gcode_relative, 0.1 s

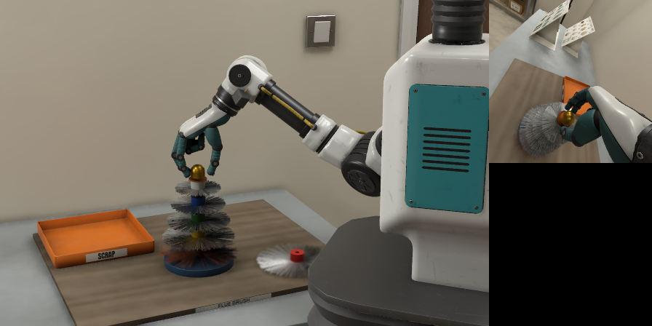R 535 -397 982, -1 0 -100, 92 39 -1, 33, tips 15 22 124, 24 71 126, 6 70 125, -10 41 59, -22 41 54. Base. Camera -96 1001 1468, 34 -89 -29, -93 -36 0

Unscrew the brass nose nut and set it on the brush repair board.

G91 G1 X0.0 Y0.0 Z0.0 A-0.2 B0.1 C-11.3 S31.8
M100 (index) -1.0 -1.5 0.0
